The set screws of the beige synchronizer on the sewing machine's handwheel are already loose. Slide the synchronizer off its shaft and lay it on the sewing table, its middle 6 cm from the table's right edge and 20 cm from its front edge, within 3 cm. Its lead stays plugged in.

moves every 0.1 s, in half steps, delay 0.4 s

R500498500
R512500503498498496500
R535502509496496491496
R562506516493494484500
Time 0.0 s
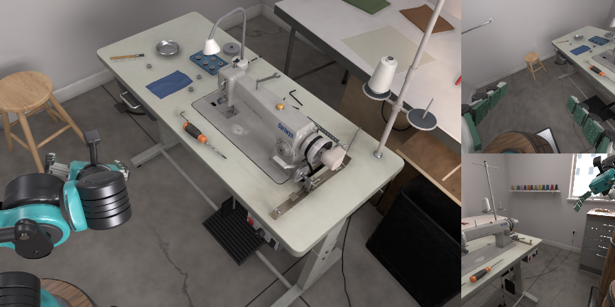C550 R427664378457555571588542521116

R584508522488490477493
R596510525485488472500
R604510528484488470490
R606510527484488468500
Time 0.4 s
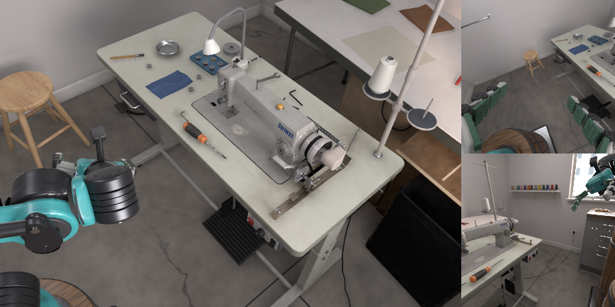C550 R432665379458558569590538522116

R606508527485488467497
R606508527486490469500
R606508527486490469497
R608508526485488467500
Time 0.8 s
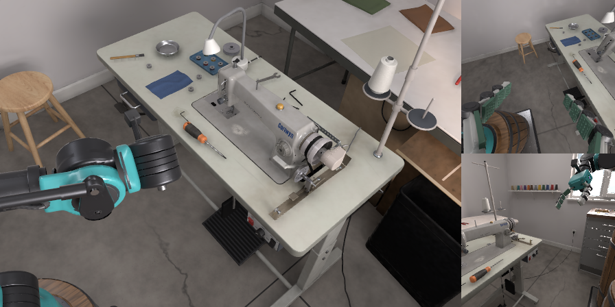C550 R453668385465573559593523528106

R608508526485488467500
R606506527484490468497
R605508525484490468494
R605508525485488467500
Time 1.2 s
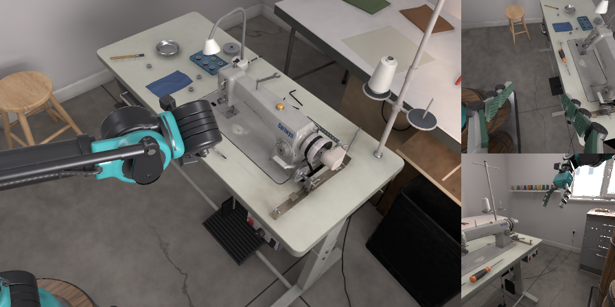C550 R476670392478585548594505535100

R605508525485488467500
R605508525485488467500
R606510527485488467495
R605512525485488467500
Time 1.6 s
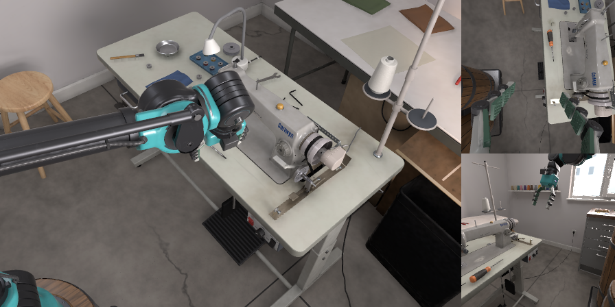C550 R499673398494593535589489544094

R605514525486490469496
R604514526489492476500
R604516528
R604520528500500496500
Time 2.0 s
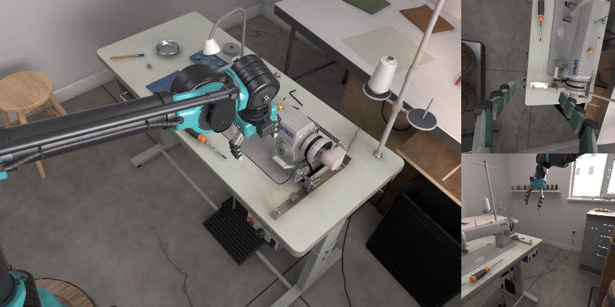C550 R522675404513596525580475555089

R602524527
R597530527
R595538528
R587546527
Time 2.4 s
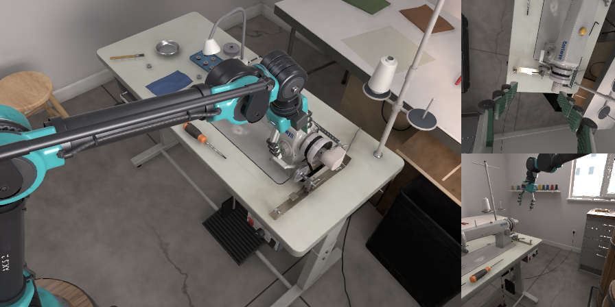C550 R545680411524595520573469560085

R572550525
R553548520
R532544514
R514530507
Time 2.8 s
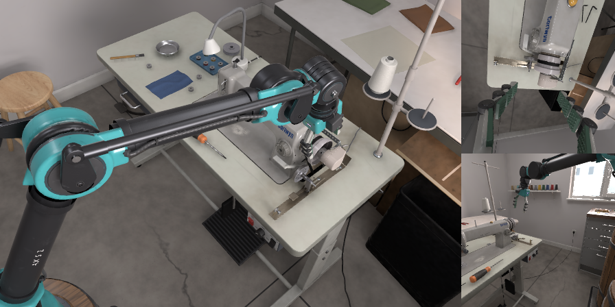C550 R566688417524595520573469560085

R505510502
R500498500
hold
hold
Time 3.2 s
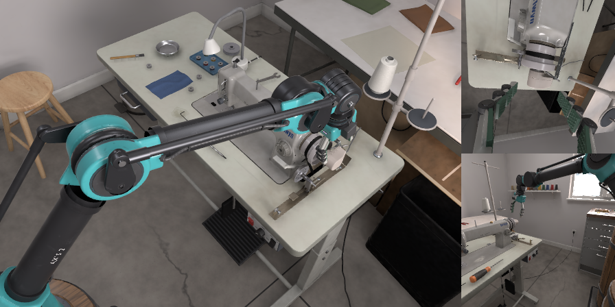C550 R577698422524595520573468560085

hold
R498496496
R498494496
R497494497
hold
R499496498
hold
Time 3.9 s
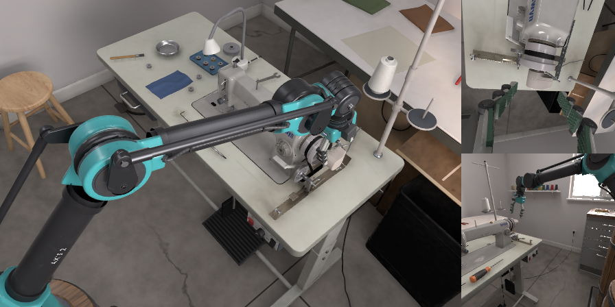C550 R577699422525595520573468560085

R502500499
R508514503
R513530505500498500500
R517540508
R514542507501498497500
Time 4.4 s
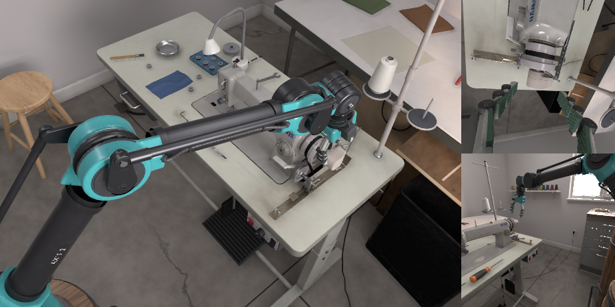C550 R577699422525595520573468560085

R510538509
R507530506
R506522504
R503514503
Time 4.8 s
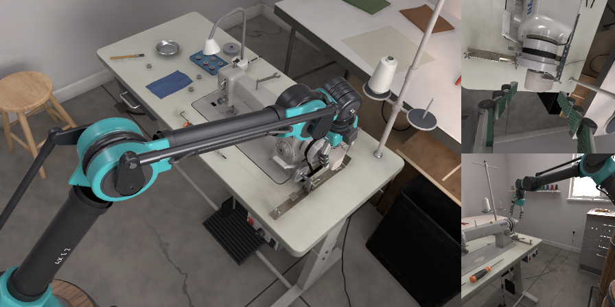C550 R580705423524595521573468561085

hold
R499498498
R499496498500500500469
hold
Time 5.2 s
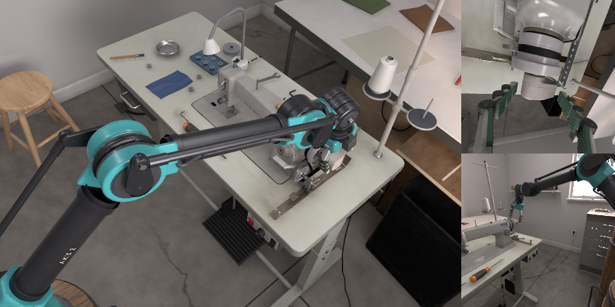C550 R582712425525594521572467561085

hold
hold
hold
hold
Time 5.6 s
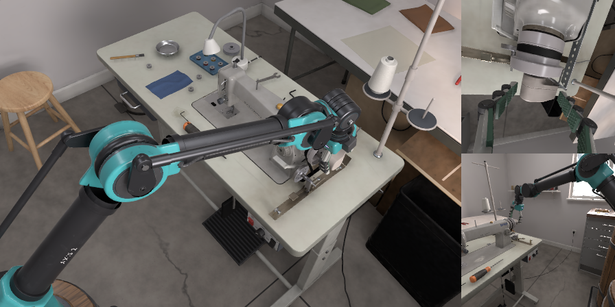C550 R582713425525594521572467561085

hold
hold
hold
hold
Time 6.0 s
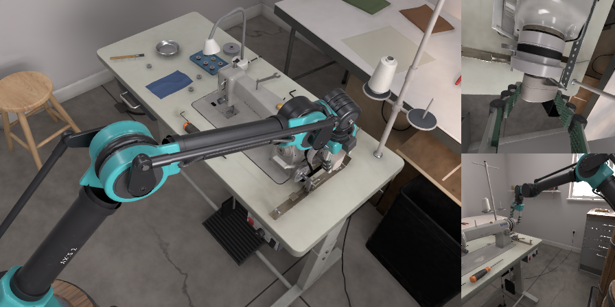C550 R582713425525594521572467561067

R504498494
R509498490
R514496483
R517496479500500500500
R520498476
R521498473
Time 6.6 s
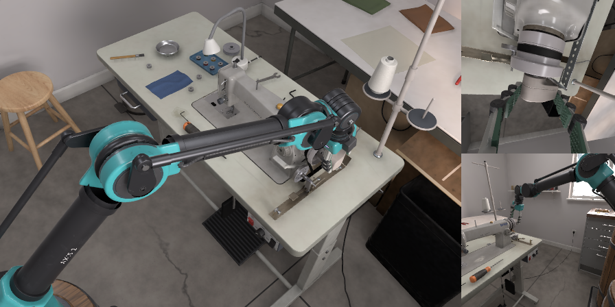C550 R582713424525594521572467561067

R519496474
R515496480
R510496487
hold
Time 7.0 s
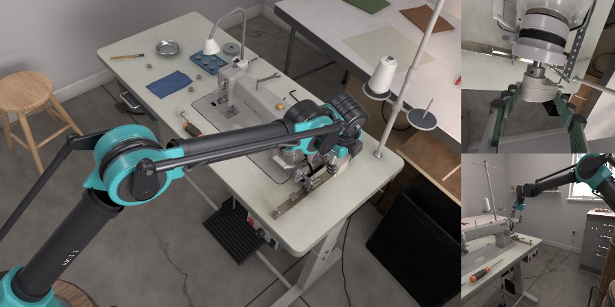C550 R585713421525595521572468562067

hold
hold
R499512487
R500532476
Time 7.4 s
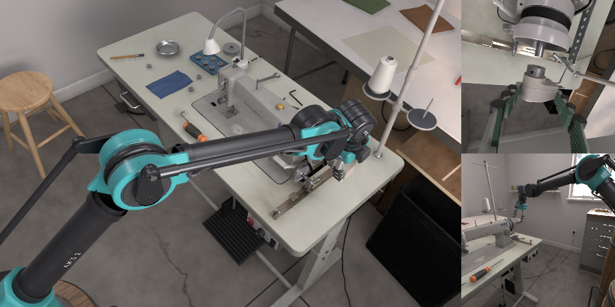C550 R589714417525595521572467561067

R493552470
R485566472
R483570477
R486568482
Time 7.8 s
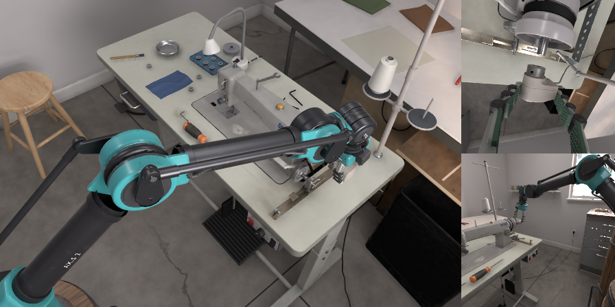C550 R589716415525594521572467561067

R490562487
R491554491
R496542495
R497532497
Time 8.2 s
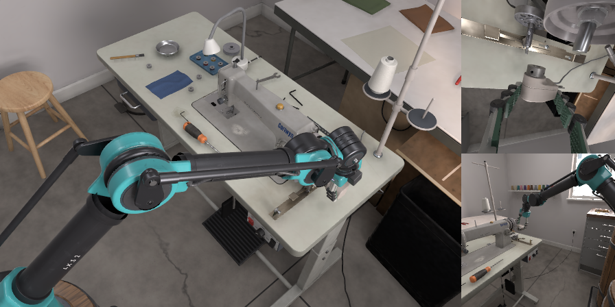C550 R587731410526594521572467561067

R497522497
R499512498
R499504498
hold
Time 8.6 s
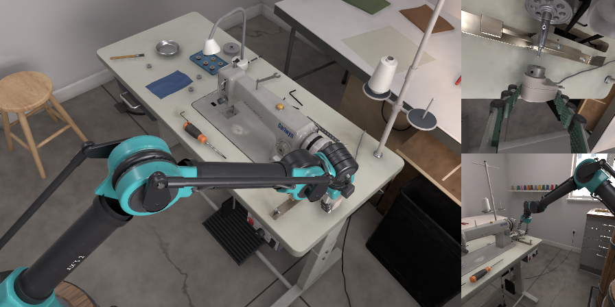C550 R585742409525594521572467561067

hold
hold
R500498500500500500517
hold
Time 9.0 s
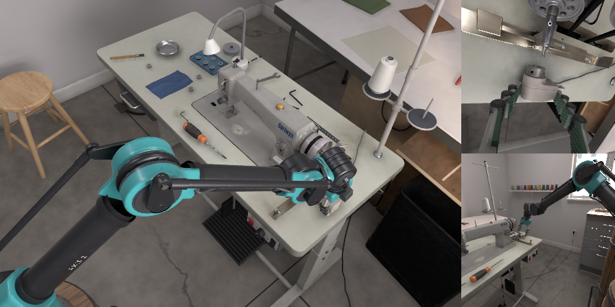C550 R585745409525594521572467561067

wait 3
R499496498
R498492496
R492476492
R486454489
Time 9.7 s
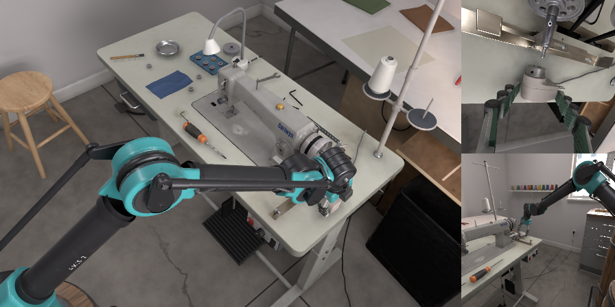C550 R585746409525595521572467561082

R482430484
R478414479
R475406478
R476408480
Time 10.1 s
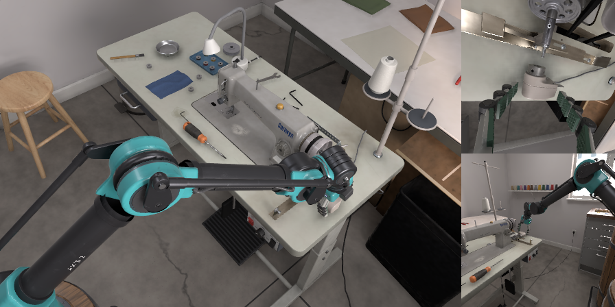C550 R584743408525595521572467561084

R479424483
R484442488
R490468493
R497488497
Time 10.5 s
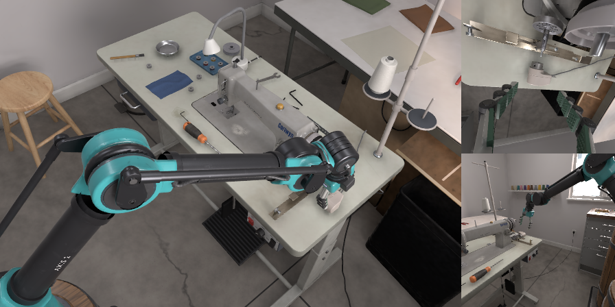C550 R580724404525595521572467561084

hold
hold
hold
hold
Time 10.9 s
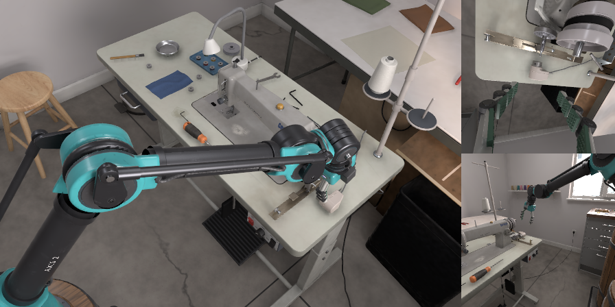C550 R577715402525595521572467561084

hold
hold
hold
hold
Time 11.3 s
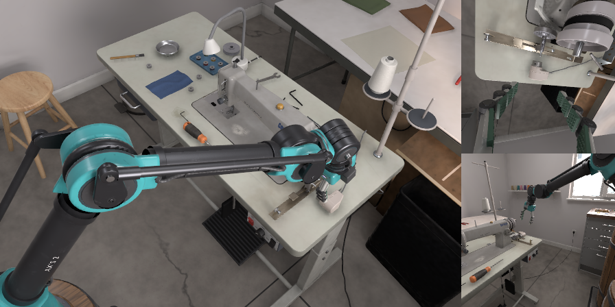C550 R577715402525595521572467561084

hold
hold
hold
hold
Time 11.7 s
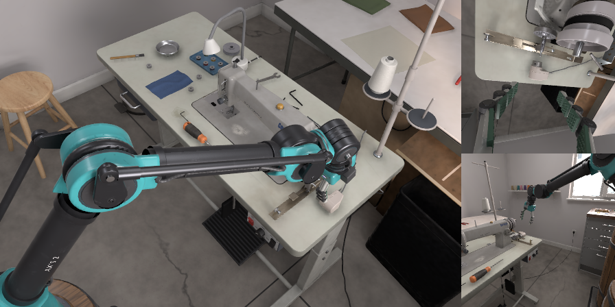C550 R577715402525595521572467561084

done
